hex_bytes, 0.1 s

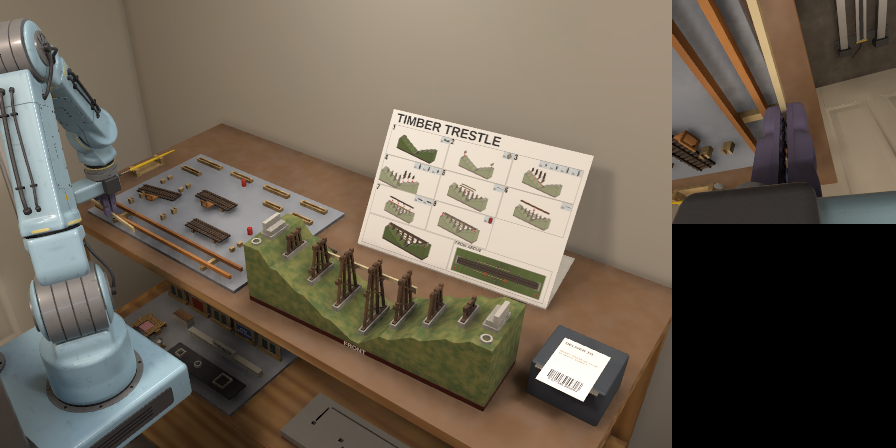R -516 786 1260, 0 100 1, -70 1 -72, 3. Base. Camera 851, -1 55 83, 100 2 0

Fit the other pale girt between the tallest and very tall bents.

8F97CC7537F98067E2FFF800800800
